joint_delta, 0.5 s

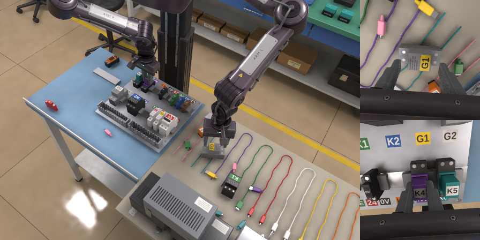R joints 76 2 -122 112 -64 -25 30, 222 5 865, 0 0 -100, -22 -98 0, 20. L joints 83 66 -115 91 -58 -4 -47, 434 396 888, 0 0 -100, 31 -95 0, 64. Torso joints 849. Base. Camera 1050 465 1813, -57 -20 -80, -38 92 4

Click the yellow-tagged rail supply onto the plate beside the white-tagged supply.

R502501503503498502502510 L447466492452556498492500 B500500500
